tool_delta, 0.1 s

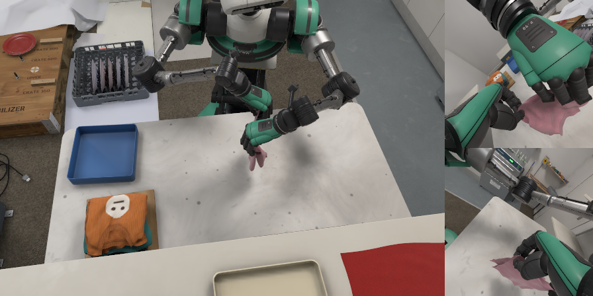R 127 870 683, 0 100 0, 100 0 -5, 0, tips 15 43 122, 20 58 125, 4 57 124, -12 53 122, -28 55 110. L 116 870 562, -2 100 0, 100 2 -6, 0, tips 16 -45 122, 19 -60 126, 4 -57 125, -13 -53 122, -28 -55 109. Base. Camera 1093, 1 85 53, 100 -2 0

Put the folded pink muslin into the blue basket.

R500498500500500500500t504523488i500483493m500494497r500500500l500500500 L500498500500500500500t503475487i501519493m500508497r500499500l500500500 B499480504
